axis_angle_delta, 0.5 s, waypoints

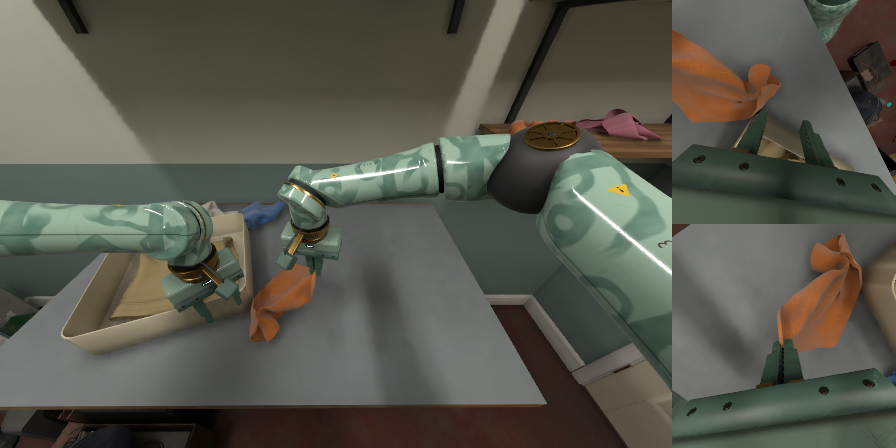R 478 46 152, 7 -1 -100, 18 98 1, 4. L 393 228 137, -1 0 -100, -66 75 0, 46. Base. Head 0 40. Camera 154 0 556, 77 0 -64, 0 -100 0

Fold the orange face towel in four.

right position: -2.0 -1.2 9.6; rotation: -0.20 -0.43 -0.88 11.1; gripper: 0.0
left position: 0.0 0.0 0.0
base: 0.0 0.0 0.0
